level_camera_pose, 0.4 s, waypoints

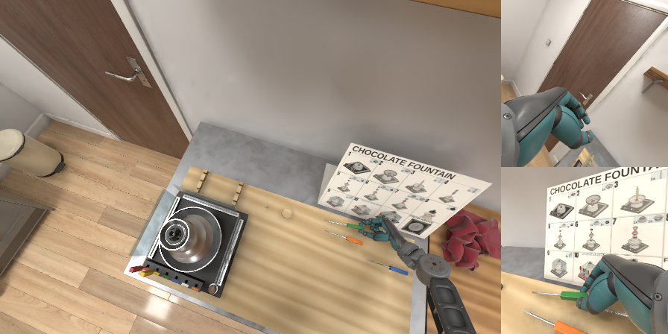R 419 820 84, -64 75 16, 26 1 97, 2, tips 15 34 124, 16 58 126, 6 44 71, -10 40 63. L -490 403 -59, 77 34 53, 57 0 -82, 14, tips 15 -32 124, 21 -61 125, 4 -61 125, -13 -61 122. Base. Head 0 68. Camera 869, 0 93 37, 100 0 0
R605705271436575516526501597002t500500500i500500500m500500500r500500500 L377601235577534553557500418014t500500500i500500500m500500500r500500500 B500500500 E500500

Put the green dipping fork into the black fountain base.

R589695277445583500501501600000t501510497i501491497m500500495r500501496 B500500501
